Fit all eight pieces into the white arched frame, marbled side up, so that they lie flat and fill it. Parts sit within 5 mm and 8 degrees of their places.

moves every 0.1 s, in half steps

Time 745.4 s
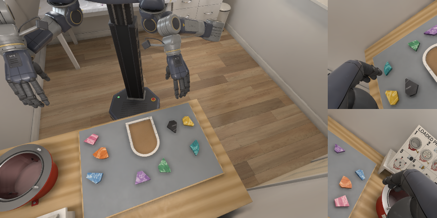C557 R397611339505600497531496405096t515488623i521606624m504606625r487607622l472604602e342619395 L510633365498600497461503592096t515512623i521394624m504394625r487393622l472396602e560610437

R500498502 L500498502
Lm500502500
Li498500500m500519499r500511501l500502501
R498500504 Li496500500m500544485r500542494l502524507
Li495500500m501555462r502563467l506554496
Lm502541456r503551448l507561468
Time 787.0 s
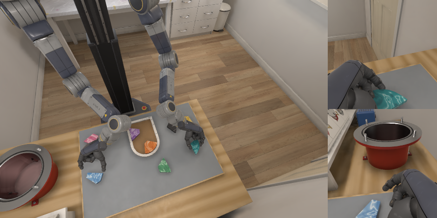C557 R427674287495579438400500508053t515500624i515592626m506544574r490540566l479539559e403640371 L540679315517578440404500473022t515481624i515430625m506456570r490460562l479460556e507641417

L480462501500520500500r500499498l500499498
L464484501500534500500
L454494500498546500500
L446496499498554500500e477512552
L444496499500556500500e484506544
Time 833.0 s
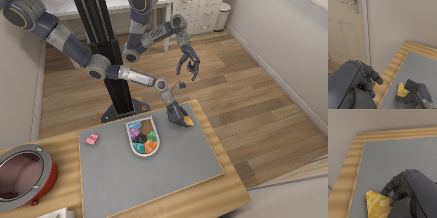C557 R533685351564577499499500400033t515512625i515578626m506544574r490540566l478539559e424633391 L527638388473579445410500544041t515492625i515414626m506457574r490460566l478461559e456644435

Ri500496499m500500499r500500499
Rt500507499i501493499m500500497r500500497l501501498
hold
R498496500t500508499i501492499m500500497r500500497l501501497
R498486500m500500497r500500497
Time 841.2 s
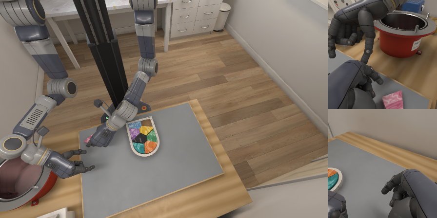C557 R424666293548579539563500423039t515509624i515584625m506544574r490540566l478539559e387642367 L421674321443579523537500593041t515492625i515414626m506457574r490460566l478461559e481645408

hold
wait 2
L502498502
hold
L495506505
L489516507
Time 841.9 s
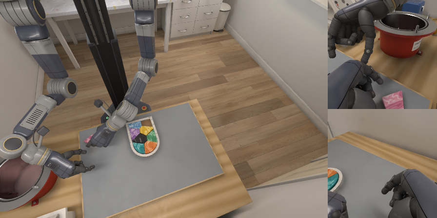C557 R424666293548579539563500423039t515509624i515584625m506544574r490540566l478539559e387642367 L421675321443579522537500593041t515492625i515414626m506457574r490460566l478461559e481645408

L483526510
L480530512
L482532512
L487530508
L493522505
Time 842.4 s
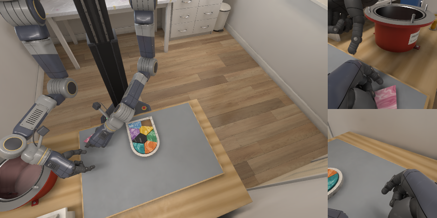C557 R424666293548579539563500423039t515509624i515584625m506544574r490540566l478539559e387642367 L416683323443579523537500593041t515492625i515414626m506457574r490460566l478461559e480645409

L498514502
L500508502
hold
hold
Lt500495500i500504500
hold
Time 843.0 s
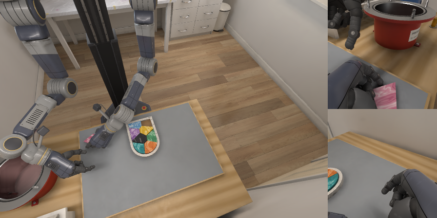C557 R424666293548579539563500423039t515509624i515584625m506544574r490540566l478539559e387642367 L416685323443579523537500593039t516491625i515416626m506457574r490460566l478461559e480645409

Li500504500
Lt499496500i499504500
Li499504500
Lt499497500i500505500
Lt499496500i500505500
Li500505500
Lt499496500i500506500
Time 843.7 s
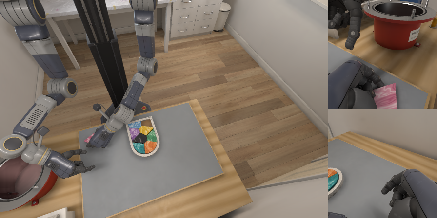C557 R424666293548579539563500423039t515509624i515584625m506544574r490540566l478539559e387642367 L415685323443579523537500593031t515486625i515424626m506457574r490460566l478461559e480645409

Lt499500500i500502500
Lt500496499i501506499m500500499r500500499
Lt500492499i501508499m500500497r500500497l501499498
L500494502
L500482502t500491499i500508499m500500497r500500497l501499497
L502466502500498500500m500500497r500500497
L505454505500496500500m500500497l500500498
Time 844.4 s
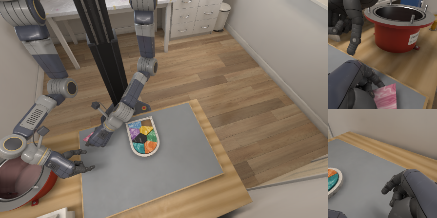C557 R424666293548579539563500423039t515509624i515584625m506544574r490540566l478539559e387642367 L415682323443579522536500593030t515486624i515425626m506457570r490459562l479460556e480645410

L515456508500486502500m500500497r500500497l500500498
L530474516500472502500
L544490522500458500500m500500497r500499498l500499498
L553496525500450500500
L557498527500446500500
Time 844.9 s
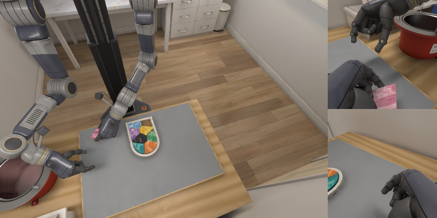C557 R424666294548579539563500423039t515509624i515584625m506544574r490540566l478539559e387642367 L426676327438579501502500600030t515486624i515425626m506456566r490459559l478459553e480648425

L557500527500444500500m500499499r500499499l500499499
L557500525500442500500
L555500525500442500500
L553500527500444500500
L553500527500444500500
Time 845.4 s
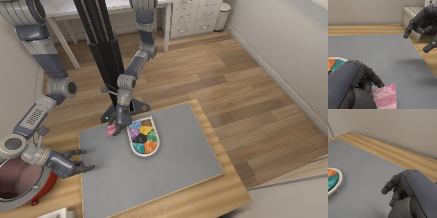C557 R424666293548579539563500423039t515509624i515584625m506544574r490540566l478539559e387642367 L442676333446578469450500587030t515486624i515425626m506456565r490458558l478458552e479646445

L553500525500444500500
L553502525500442498500
L553500525500442498500
L554498523500442500500
L554500523500442500500
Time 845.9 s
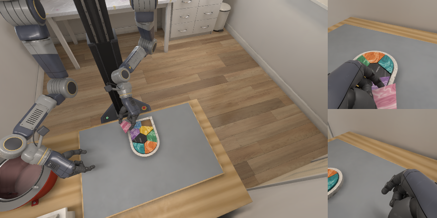C557 R424666293548579539563500423039t515509624i515584625m506544574r490540566l478539559e387642367 L457675338470579446413500549030t515486624i515425626m506456565r490458558l478458552e478644453

L554500523500442500500
L552500523500444500500
L552502523500444500500
L552500521500442500500
L552500521502444500500
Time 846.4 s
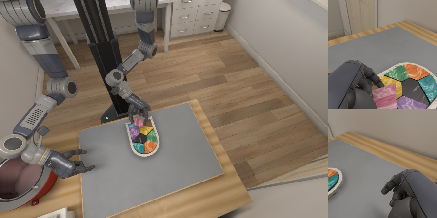C557 R424666293548579539563500423039t515509624i515584625m506544574r490540566l478539559e387642367 L471676343498578438400500503030t515486624i515425626m506456565r490458558l478458552e478646446

L546502518502450500500
L535506512502462500500
L523508509502476500500
L511506505500488500500
L501504504
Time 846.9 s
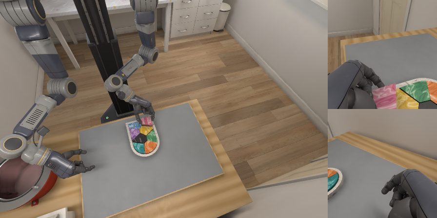C557 R424666293548579539563500423039t515509624i515584625m506544574r490540566l478539559e387642367 L480677346517578440404500472030t515486624i515425626m506456565r490458558l478458552e480647438

L500502502
hold
hold
L500500502
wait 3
L501500504
hold
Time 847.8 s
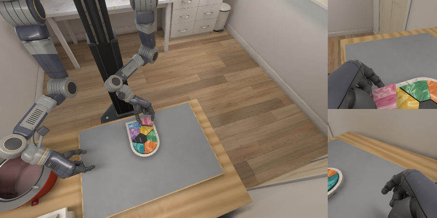C557 R424666293548579539563500423039t515509624i515584625m506544574r490540566l478539559e387642367 L480678346517579441404500472030t515486624i515425626m506456565r490458558l478458552e480647438

hold
hold
L498502500
L498506500
L498508500
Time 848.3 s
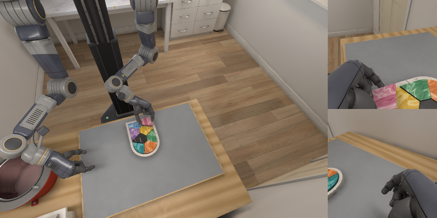C557 R424666293548579539563500423039t515509624i515584625m506544574r490540566l478539559e387642367 L480679346517579441404500472030t515486624i515425626m506456565r490458558l478458552e480647438

L500506502
L500502502
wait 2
Lt500496500i501504500
Lt499500500i500501500
Lt500502500i500499500
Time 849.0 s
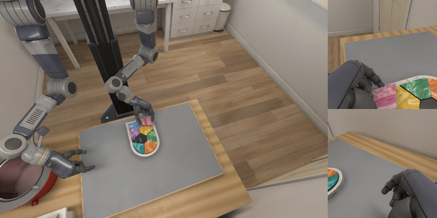C557 R424666293548579539563500423039t515509624i515584625m506544574r490540566l478539559e387642367 L480679346517579441404500472031t515486624i515425626m506456565r490458558l478458552e480647438

Lt500503500i500497500
Lt501504500i500496500
Lt500505500i500492500m500500502r500500502l500500502
Lt500502500m500501505r500501505l500502504
Lm500500506r500500504l500501503
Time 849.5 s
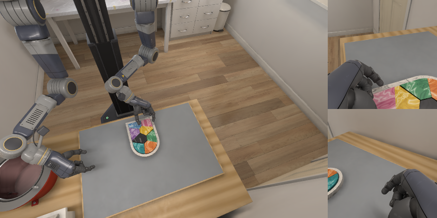C557 R424666293548579539563500423039t515509624i515584625m506544574r490540566l478539559e387642367 L480679346517579441404500472040t515491624i515417626m506456567r490458560l478459554e480647438

Lt500499500i500499500m500500506r499500503l501502503
Lm500500504r500500502l501501503
Lm500500503r500500502
Lr500500502l500500502
Lm500500501
L502494502t500510500i501490500r500501501l500500501
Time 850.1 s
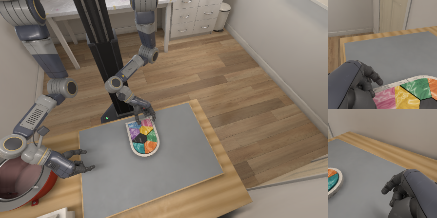C557 R424666293548579539563500423039t515509624i515584625m506544574r490540566l478539559e387642367 L480679346517579441404500472040t515491624i515415626m506456574r490459565l479461559e480647438

L502486502t500515500i501486500r500501501
L501470504500498500500i500488499
L501452506
L512444518
L525448538
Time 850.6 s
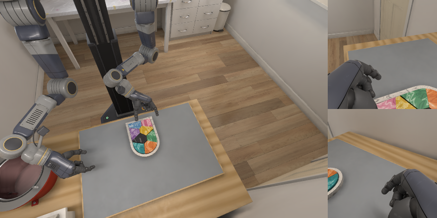C557 R424666293548579539563500423039t515509624i515584625m506544574r490540566l478539559e387642367 L482668349517579441404500472062t515506624i515402625m506456574r490459566l479461559e480647438

L541452562
L551448577
L552448581
L549452575
L539464555
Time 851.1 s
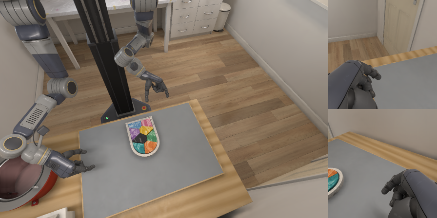C557 R424666294548579539563500423039t515509624i515584625m506544574r490540566l478539559e387642367 L495655368517579441404500472062t515506624i515401625m506456574r490459566l479461559e473640462

L524478533
L510490515
hold
hold
hold
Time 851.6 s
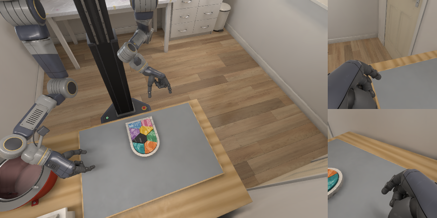C557 R424666293548579539563500423039t515509624i515584625m506544574r490540566l478539559e387642367 L497653371517579441404500472062t515506624i515401625m506456574r490459566l479461559e472637467

hold
hold
hold
hold
hold
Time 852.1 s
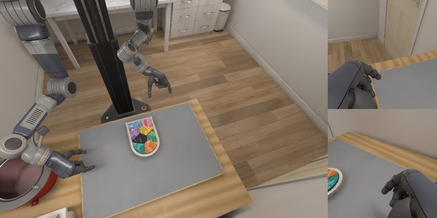C557 R424666294548579539563500423039t515509624i515584625m506544574r490540566l478539559e387642367 L497653371517579441404500471062t515506624i515401625m506456574r490459566l479461559e472637467

done
